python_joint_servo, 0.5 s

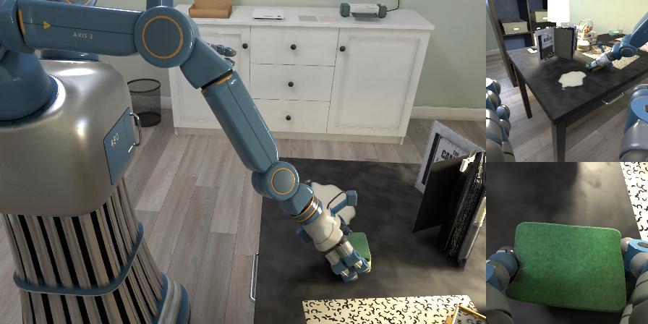R joints -4 87 -36 63 153 17 -55, 710 -236 786, 71 -4 -70, 1 -100 7, 84, tips 0 -53 116, 16 52 117, -14 54 117. L joints 49 41 -2 142 -81 -74 74, 373 215 1012, 81 -57 -13, -57 -82 8, 115, tips 0 72 116, 15 -71 117, -15 -71 117. Torso joints 252. Camera 546 -844 1357, -7 85 -53, 100 8 0
right.servo_j([-0.075, 1.527, -0.632, 1.104, 2.676, 0.296, -0.954])
right.gripper.move(0.084)
right.move_thumb(0.000, -0.053, 0.116)
right.move_index(0.016, 0.052, 0.117)
right.move_middle(-0.014, 0.054, 0.117)
left.servo_j([0.850, 0.716, -0.038, 2.483, -1.409, -1.283, 1.300])
left.gripper.move(0.115)
left.move_thumb(0.000, 0.072, 0.116)
left.move_index(0.015, -0.071, 0.117)
left.move_middle(-0.015, -0.071, 0.117)
torso.move(0.252)

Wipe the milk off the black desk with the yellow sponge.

right.servo_j([-0.258, 1.437, -0.689, 1.399, 2.709, 0.450, -0.997])
right.gripper.move(0.052)
right.move_thumb(0.000, -0.039, 0.115)
right.move_index(0.016, 0.039, 0.116)
right.move_middle(-0.016, 0.039, 0.116)
left.servo_j([0.849, 0.716, -0.037, 2.483, -1.408, -1.283, 1.300])
